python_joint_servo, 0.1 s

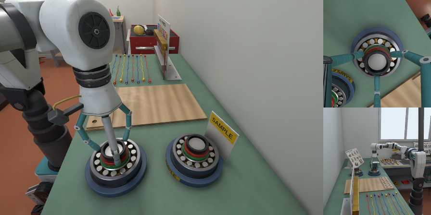R joints 119 75 -107 128 99 -91 -63, 469 -349 937, 0 1 -100, -42 91 0, 72, tips 0 -43 200, 37 21 199, -37 21 199. Torso joints 284. Base. Camera 577 -606 1270, 5 80 -60, 100 -4 3
arm.servo_j([2.082, 1.308, -1.859, 2.232, 1.723, -1.593, -1.092])
arm.gripper.move(0.072)
arm.move_thumb(0.000, -0.043, 0.200)
arm.move_index(0.037, 0.021, 0.199)
arm.move_middle(-0.037, 0.021, 0.199)
torso.move(0.284)
base.move(0.000, 0.000, 0.000)

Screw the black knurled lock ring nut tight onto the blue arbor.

arm.servo_j([2.059, 1.306, -1.833, 2.226, 1.727, -1.603, -1.731])
arm.move_index(0.036, 0.022, 0.199)
arm.move_middle(-0.036, 0.021, 0.199)
